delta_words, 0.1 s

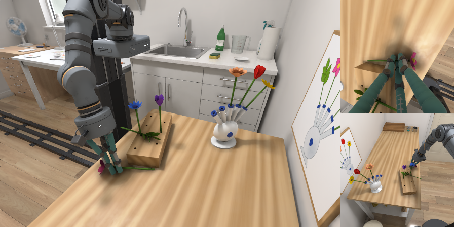R -174 445 388, 25 95 -18, -81 10 -58, 11. Base. Camera 464, 0 52 85, 100 0 0

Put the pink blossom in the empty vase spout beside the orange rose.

R left 1 up 26 near 10 close 2
